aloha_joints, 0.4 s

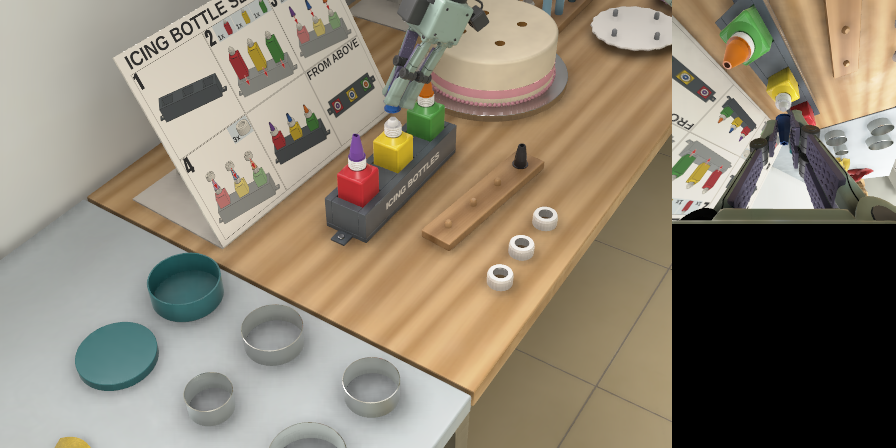R joints 41 91 -66 108 94 -84 10, 731 188 173, 24 40 -88, -85 52 0, 16. Torso joints 609. Base. Camera 176 1087 869, 45 -60 -66, -82 -56 -5
[0.708, 1.594, -1.158, 1.878, 1.642, -1.470, 0.173, 0.13, 0.609, 0.000, 0.000, 0.000]

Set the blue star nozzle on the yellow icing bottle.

[0.710, 1.589, -1.164, 1.884, 1.632, -1.464, 0.179, 0.10, 0.609, 0.000, 0.000, 0.000]
